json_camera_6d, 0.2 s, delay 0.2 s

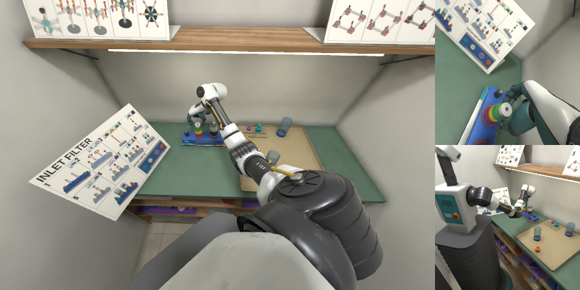R -108 -112 788, 1 63 78, -98 -15 13, 35, tips 14 22 124, 24 71 125, 6 72 125, -10 40 66, -21 39 59. Base. Head -38 50. Camera 669, 1 -63 -77
{"arm": {"position": [-0.108, -0.112, 0.788], "rotation": [-0.193, 0.765, -0.615, -0.981, -0.148, 0.125], "gripper": 0.035, "thumb": [0.014, 0.022, 0.124], "index": [0.024, 0.071, 0.125], "middle": [0.006, 0.072, 0.125], "ring": [-0.010, 0.040, 0.066], "little": [-0.021, 0.039, 0.059]}, "base": [0.000, 0.000, 0.000], "head": [-0.664, 0.872]}

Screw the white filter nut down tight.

{"arm": {"position": [-0.109, -0.113, 0.787], "rotation": [0.370, 0.722, -0.585, -0.929, 0.286, -0.235], "gripper": 0.035, "thumb": [0.015, 0.022, 0.124], "index": [0.024, 0.071, 0.125], "middle": [0.007, 0.072, 0.125], "ring": [-0.010, 0.040, 0.066], "little": [-0.022, 0.039, 0.060]}, "base": [0.000, 0.000, 0.000], "head": [-0.664, 0.872]}
